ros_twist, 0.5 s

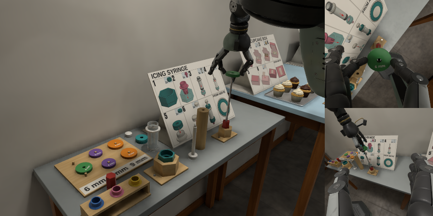R 450 -359 370, 65 70 -30, 71 -70 -10, 126, tips 0 -75 145, 23 74 147, 0 74 147, -23 74 147. L 565 -73 282, 14 -11 -98, -61 -79 0, 47, tips 0 34 145, 23 -78 145, 0 -31 146, -23 -80 145. Base. Camera -199 514 545, 85 -34 -41, -37 -93 2

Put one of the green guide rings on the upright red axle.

right_twist: {linear: {x: 0.000, y: -0.001, z: 0.000}, angular: {x: 0.00, y: 0.00, z: 0.00}}
right_gripper: {position: 0.126}
right_thumb: {thumb_x: 0.000, thumb_y: 0.000, thumb_z: 0.000}
right_index: {index_x: 0.000, index_y: 0.000, index_z: 0.000}
right_middle: {middle_x: 0.000, middle_y: 0.000, middle_z: 0.000}
right_ring: {ring_x: 0.000, ring_y: 0.000, ring_z: 0.000}
left_twist: {linear: {x: -0.001, y: -0.001, z: -0.063}, angular: {x: -0.12, y: -0.16, z: 0.00}}
left_gripper: {position: 0.032}
left_thumb: {thumb_x: 0.000, thumb_y: 0.000, thumb_z: 0.000}
left_index: {index_x: 0.000, index_y: 0.000, index_z: 0.000}
left_middle: {middle_x: 0.000, middle_y: 0.000, middle_z: 0.000}
left_ring: {ring_x: 0.000, ring_y: 0.000, ring_z: 0.000}
cmd_vel: {linear: {x: 0.000, y: 0.000}, angular: {z: 0.000}}
